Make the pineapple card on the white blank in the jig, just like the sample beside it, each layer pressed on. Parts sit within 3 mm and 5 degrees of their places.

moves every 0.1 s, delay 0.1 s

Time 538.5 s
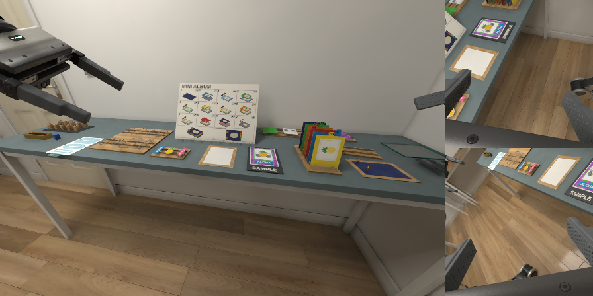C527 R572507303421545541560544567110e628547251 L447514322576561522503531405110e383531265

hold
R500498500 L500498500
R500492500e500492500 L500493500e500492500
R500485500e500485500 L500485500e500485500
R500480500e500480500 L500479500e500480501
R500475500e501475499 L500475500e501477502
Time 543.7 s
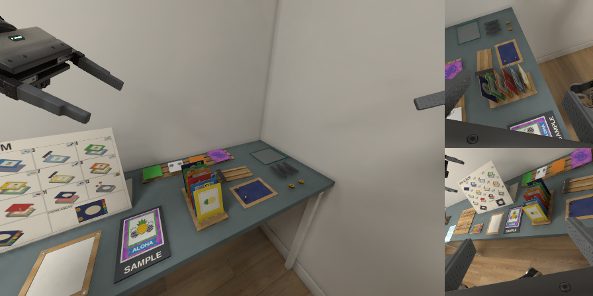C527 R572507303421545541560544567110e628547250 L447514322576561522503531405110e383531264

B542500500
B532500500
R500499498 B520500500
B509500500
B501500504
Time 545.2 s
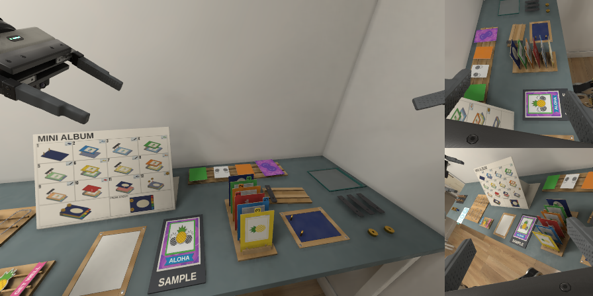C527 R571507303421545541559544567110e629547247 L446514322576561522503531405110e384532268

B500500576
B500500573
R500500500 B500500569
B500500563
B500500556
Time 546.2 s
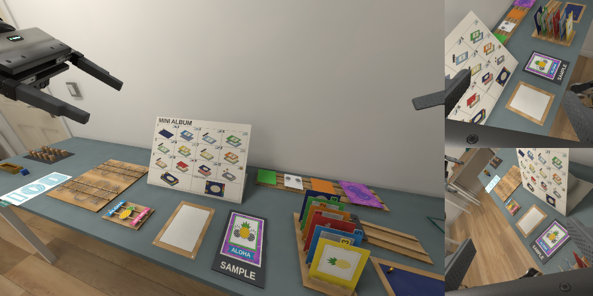C527 R571507303421545541559544567110e628547251 L446514322576561522503531405110e383532264

hold
R501500500
hold
hold
R509513509499505498500
R519528518499510495500
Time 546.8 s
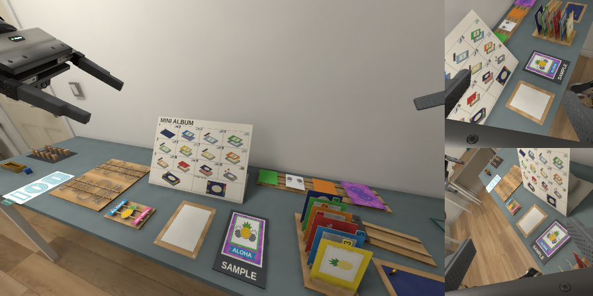C527 R572508303421545542560544567110e627549251 L447514322576561522503531405110e383532265

R525537523499512494500
R528540525499514493500
R529541526498515492500
R529541526498515492500
R529541525498514492500
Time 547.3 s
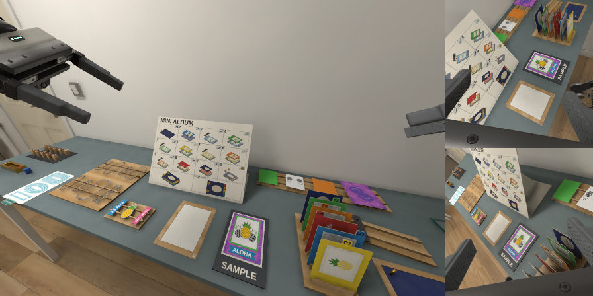C527 R587529317440556558580536548110e624564252 L447514322576561522503531405110e383532265

R529541525499514493500
R529541525499515493500
R530540525498515492500
R530540525498515492500
R530540525499515493500
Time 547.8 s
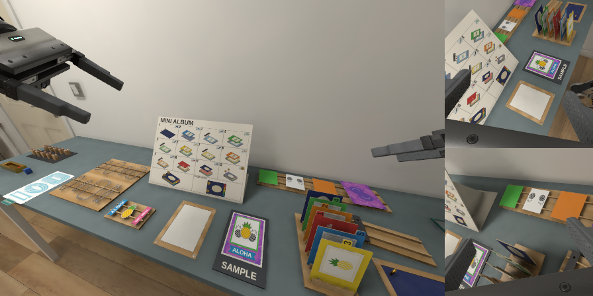C527 R603552331466564569594525523110e620574248 L447514322576561522503531405110e383532265

R529540524499515493500
R529540524499514492500
R530540524499514492500
R530540524499515493500
R530540524499515493500
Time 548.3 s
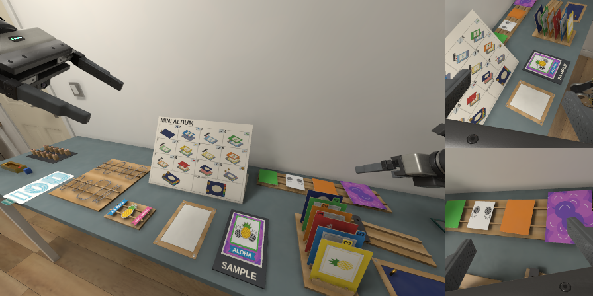C527 R620574344495569572599512495110e618578245 L447514322576561522503531405110e383532265

R529538523499515493500
R525532520499513494500
R519524516499510495500
R511513509
R504504503501502499500
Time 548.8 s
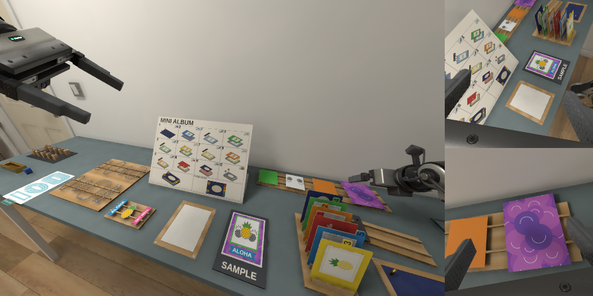C527 R632591354518570569596501474110e617579249 L447514322576561522503531405110e383532265

R501501501
hold
hold
hold
R502509505
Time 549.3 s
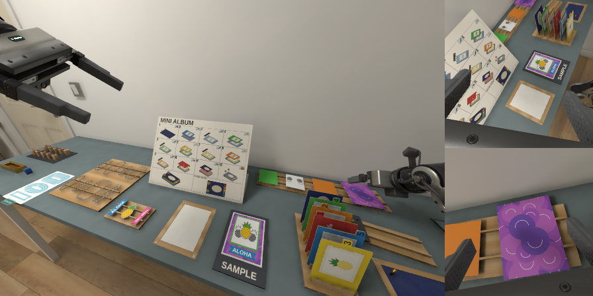C527 R633592355520569569596500472110e617579249 L447514322576561522503531405110e383532265

R505518509
R507522511
R507521511
R505518509500501500500
R504515506
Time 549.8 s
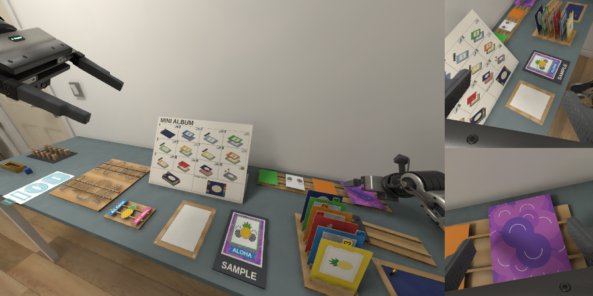C527 R636603360521569569596500471110e614581253 L447514322576561522503531405110e383532265

R503511503
R501508502
R500505501
R500503500
R500502500
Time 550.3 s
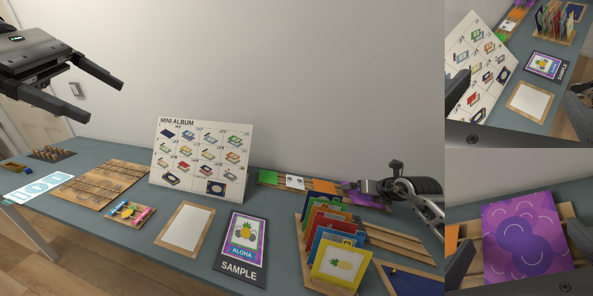C527 R637607361521569569596500471110e613582253 L447514322576561522503531405110e383532265

hold
R500500500
R500500500499500500487
hold
R500500500500500500500
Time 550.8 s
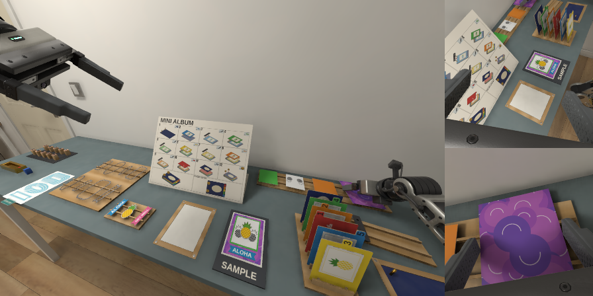C527 R637608361521570568596500471099e613582254 L447514322576561522503531405110e383532265

hold
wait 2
R499484499500499500500
R497467499500498500500
R490457497500495500500
R481456495500492500500
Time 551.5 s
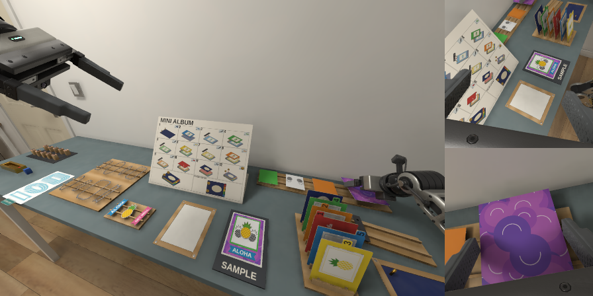C527 R636598361519570569596500473099e616578254 L447514322576561522503531405110e383532265

R477455493500490500500
R476456493500488500500
R475456493500488501500
R475456493500489501500e506483506
R476455493500489500500e506481508
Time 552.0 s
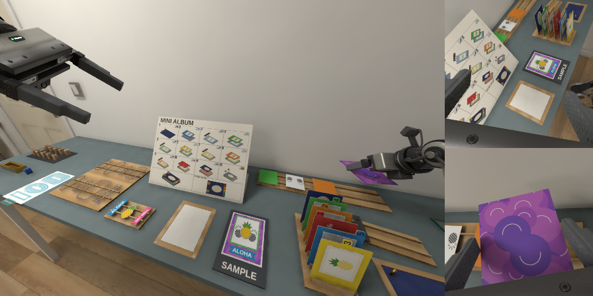C527 R624576357506570572600500491099e621570253 L447514322576561522503531405110e383532265

R476455493500488500500e507478508
R475456493500488500500e507475507
R475456493500489500500e506472508
R477457493500489500500e504473509
R478459493500489500500
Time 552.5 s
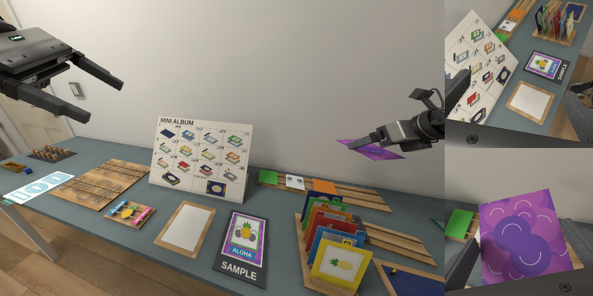C527 R609549353489570571599500515099e625554259 L447514322576561522503531405110e383531265

R481464494500491501500
R484469495500492501500
R489481497500495500500
hold
R499499500
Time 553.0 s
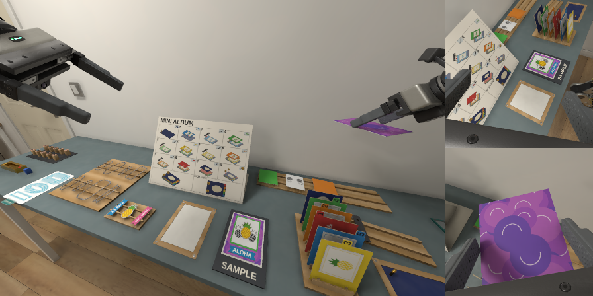C527 R601533350480570569596500529099e623548265 L447514322576561522503531405110e383532265

hold
hold
B500500504
B500500511
B500500521
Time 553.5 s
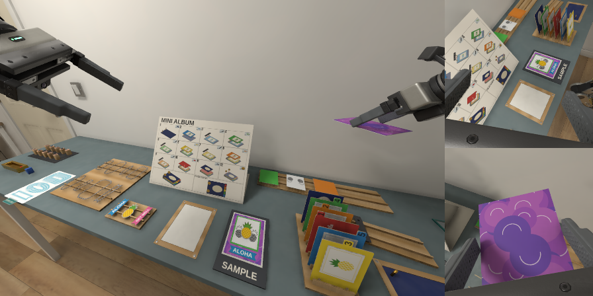C527 R601533350480570569596500529099e623548265 L447514322576561522503531405110e383532265

L499500500 B500500531
R499500501 B500500541
R499500501500499500500 B500500549
B500500556
L499500499 B500500562
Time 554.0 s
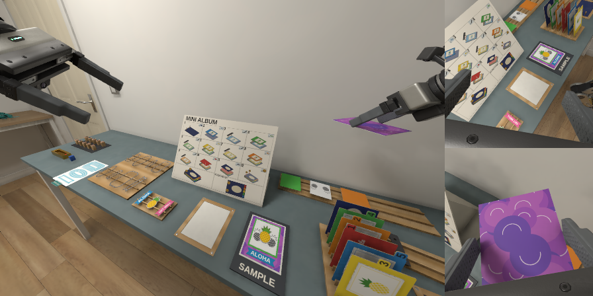C527 R601533350479570568596500529099e623548266 L446514322576561522503531405110e383532264

B500500568
R499499500 B500500573
B500500576
B500500578
R500500500 B500500579
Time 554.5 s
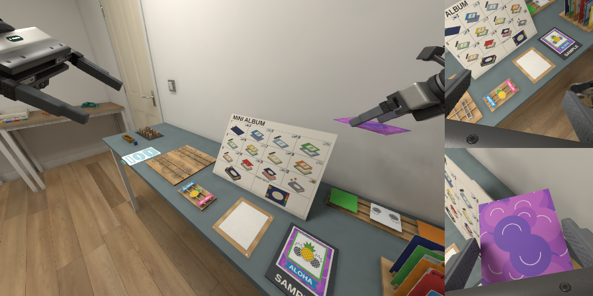C527 R600533350479570568596500529099e623548266 L446514322576561522503531405110e383532264

B500500578
B500500577
B500500575
B500500571
B500500565
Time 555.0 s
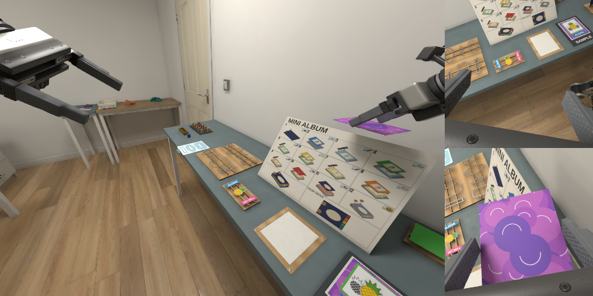C527 R600533351479570568596500529099e624548262 L446514322576561522503531405110e384532268

B500500559
B500500552
R501500500 B500500545
R501500499 L501500500 B500500536
R501500499 B500500527
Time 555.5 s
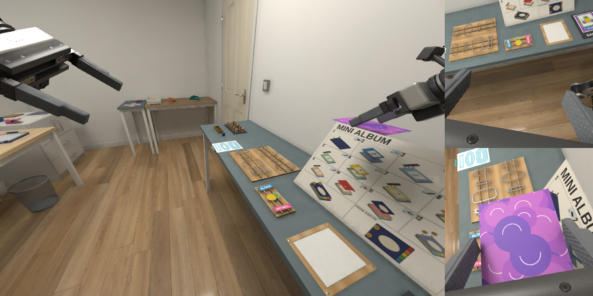C527 R601533351479570568596500529099e624548264 L446514322576561522503531405110e383532266

B500500517
R501500499 L501500501 B500500508
B494500501
R501500500 B481500499
B465500500
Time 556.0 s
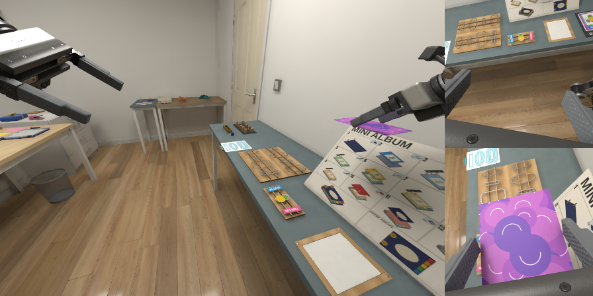C527 R601534350479570568596500529099e623548264 L447514323576561522503531405110e383531264

B453500501
B446500500
B445500500
B448500500
B456500500
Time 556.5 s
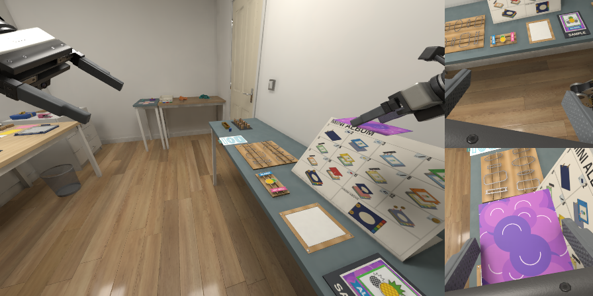C527 R601533350479570569596500529099e623548268 L446514322576561522503531405110e382532268

B468500500
B483500500
B494500496
B496500484
B490500467
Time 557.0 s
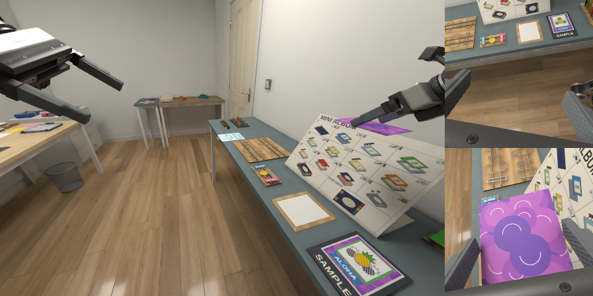C527 R601533350479570568596500529099e623548265 L446514323576561522503531405110e383532264

R502499498500501500500 L502499499 B483501451
R502499497 B479501441
L501500500 B478501436
R501500500 B478501436
B479501442
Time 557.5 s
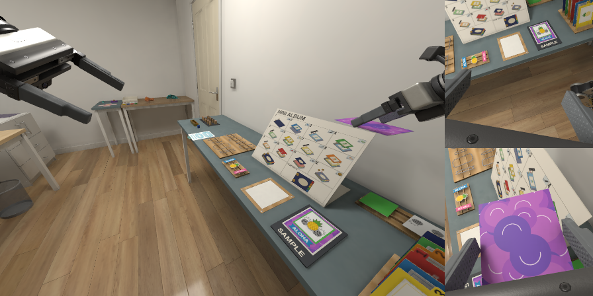C527 R601533350480570569596500529099e623548265 L447514323576561522503531405110e383532265

R499500500 B483501452
B489501467
R498501502500500500500 B495500484
R498501502 L498500500
hold
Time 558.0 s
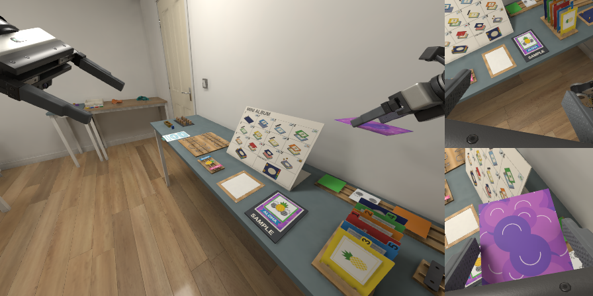C527 R601533350479570569596500529099e623548265 L447514323576561522503531405110e383532265

hold
hold
hold
R493493503500506500500
R485486506500512500500
R478484508500515500500
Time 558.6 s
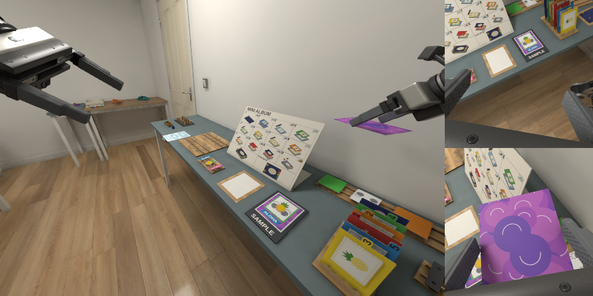C527 R600532351482570569597500525099e622548267 L447514322576561522503531405110e383532265

R475488510500516500500
R470497512500517500500
R465508512500518500500e483497524
R463519512501517500500e484498520
R463526512501515500500e486499517
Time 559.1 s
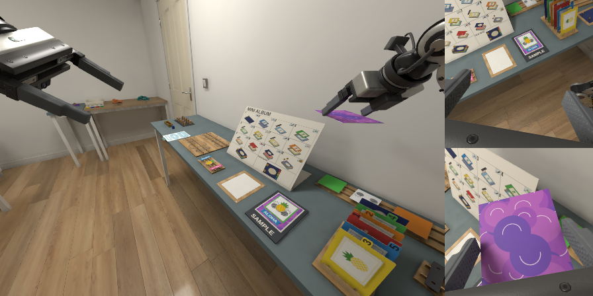C527 R585529356504570571600500494099e613546282 L447514322576561522503531405110e383532264

R464531513500514500500e485497517
R466533512500514500500e482497518
R467536510500513501500e482496517
R468537510500512501500e484494515
R469537510500511500500e480493517
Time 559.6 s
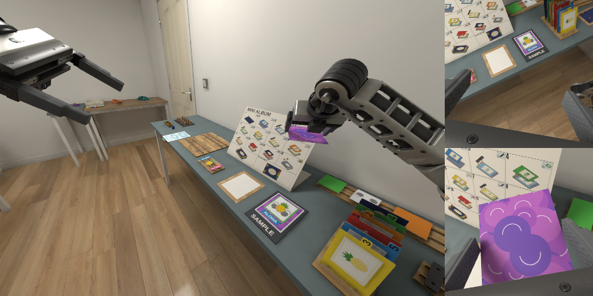C527 R563548364526569567593500464099e602543294 L447514322576561522503531405110e383532265

R470538509500511500500e476493518
R471540509499512500500e474491518
R471540508500512501500e469490519
R472541508500512501500e466496518
R473541508500512500500e462502517
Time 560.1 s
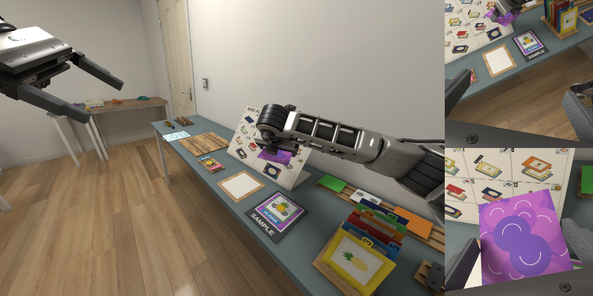C527 R547570369540569560583500444099e586540304 L447514322576561522503531405110e383531265

R474542507500513500500e459508515
R475543506500514500500e456508513
R476543506500515500500e454514509
R479541506500515501500e455520505
R486537503500510501500
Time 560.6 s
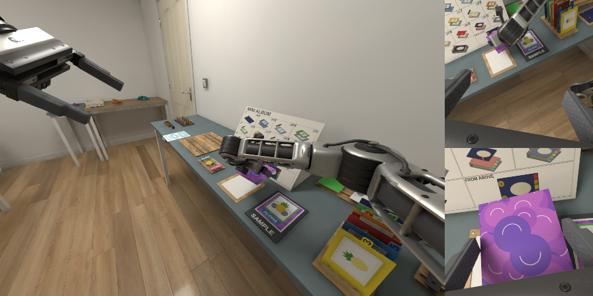C527 R533593373555569546565500424099e561547310 L447514322576561522503531405110e383532265

R493530501500505500500
R497517500500502500500
R499506500
hold
hold
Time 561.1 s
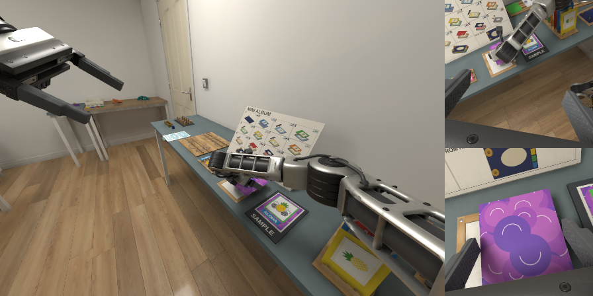C527 R530604373559569542558500419099e556551310 L447514322576561522503531405110e383532265

R500500500
hold
R499501501
R492505505
R485509509
R484510510
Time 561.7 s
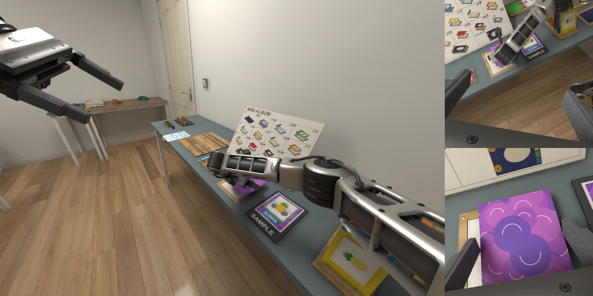C527 R527606375558569542558500419099e551553310 L447514322576561522503531405110e383532265

R488508508
R492507505
R495506503
R498505502
R499503501
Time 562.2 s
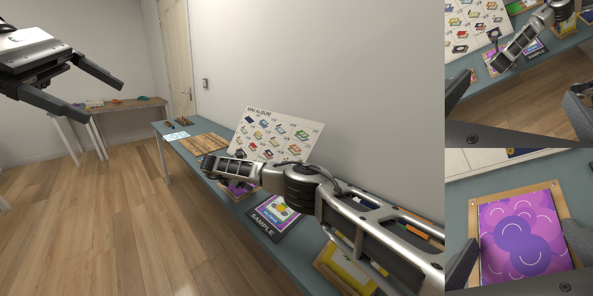C527 R523610378559569542558500419099e543555308 L447514322576561522503531405110e383532265

R500502500
R500501500500500500503
hold
hold
R500497500
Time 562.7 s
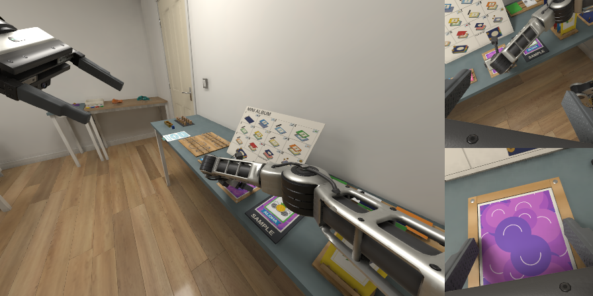C527 R523611378558569542558500419102e542555308 L447514322576561522503531405110e383532265

R500493500
R500491500
R500491500
hold
hold
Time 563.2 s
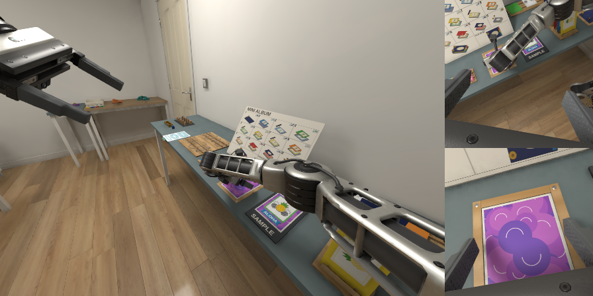C527 R523607378558569542559500419102e543553309 L447514322576561522503531405110e383532265

hold
hold
R500504500500500500460
R500508500500500500460
R499509500500500500460
R500507500500500500484
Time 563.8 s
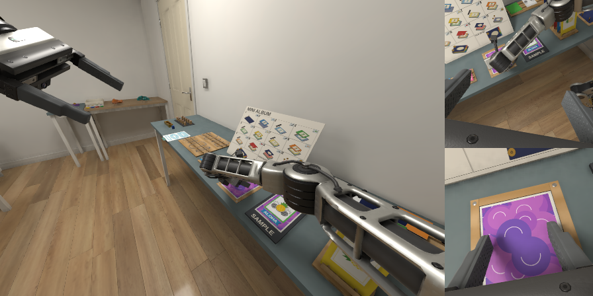C527 R522610378558570542558500419057e542555308 L447514322576561522503531405110e383532265

R500506500
R501505501
R501505501
R500506500
hold
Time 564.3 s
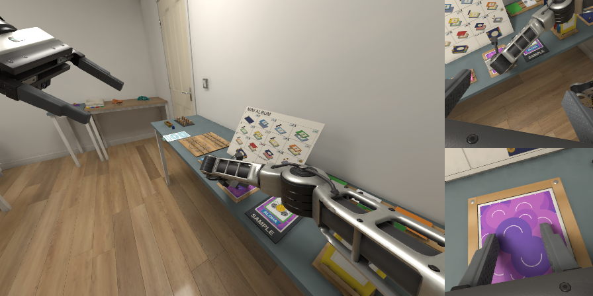C527 R523611379559569542558500419050e542555308 L447514322576561522503531405110e383532265

R500506499
hold
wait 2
R501489499
R501472499499499501500
R504456501500497501500
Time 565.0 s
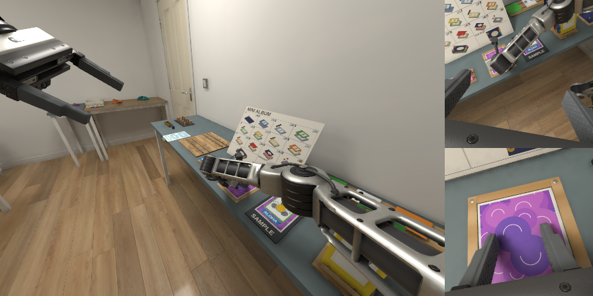C527 R523610378559569542559500419050e543554308 L447514322576561522503531405110e383532265

R507451500500495500540
R511450500500493500540
R513451500500491500540
R515451500500490500527
R516452500500489500500
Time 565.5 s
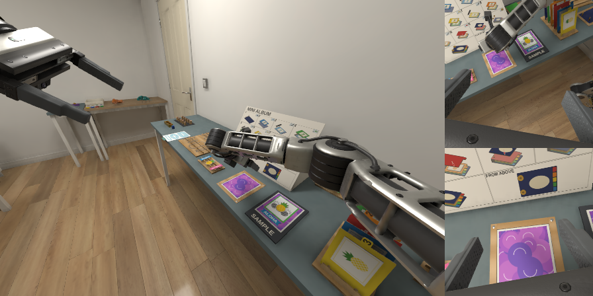C527 R528581378552569550569500428106e561537311 L447514322576561522503531405110e383532265

R518453500499489500500
R521455500499489500500
R524457500500488500500
R527459500500487500500
R530461499500487500500
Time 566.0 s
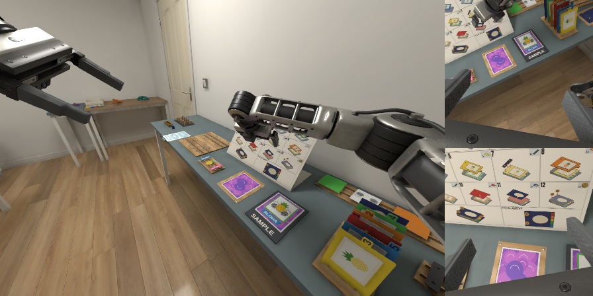C527 R539555378539570560584500445110e580526306 L447514322576561522503531405110e383532265

R533464499500486500500
R537468498500485500500
R541474498500485500500
R544480498500484500500
R545486497499483500500
